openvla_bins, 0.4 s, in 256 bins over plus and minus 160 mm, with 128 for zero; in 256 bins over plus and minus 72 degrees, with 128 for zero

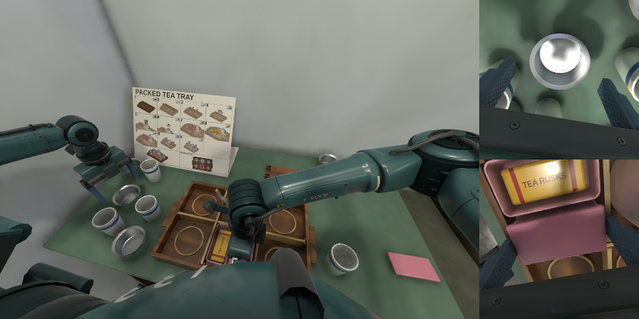R 10 222 442, 0 72 69, 22 -67 71, 105. L -379 84 549, 0 73 68, 53 -58 62, 99. Base. Camera 528, 0 -73 -69

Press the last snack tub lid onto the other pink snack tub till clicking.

128 125 125 128 128 128 255 128 128 128 128 128 128 230 128 128 128
